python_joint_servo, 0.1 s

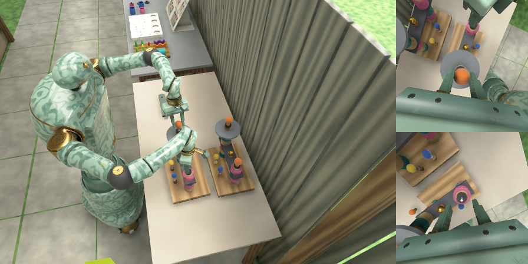R joints 107 35 -96 80 132 -109 87, 569 -218 251, 0 -1 -100, -12 -99 1, 48. L joints 111 9 -86 79 131 -100 33, 520 -46 339, 10 -25 -96, -93 -37 0, 33. Torso joints 304. Base. Camera 625 -856 1309, -1 62 -79, 100 2 0
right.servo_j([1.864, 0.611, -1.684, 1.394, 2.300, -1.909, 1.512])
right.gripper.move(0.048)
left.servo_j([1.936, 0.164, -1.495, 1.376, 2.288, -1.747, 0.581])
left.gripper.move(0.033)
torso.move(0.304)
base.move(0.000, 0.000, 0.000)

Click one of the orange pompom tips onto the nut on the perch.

left.servo_j([1.928, 0.166, -1.497, 1.382, 2.278, -1.740, 0.581])
left.gripper.move(0.022)
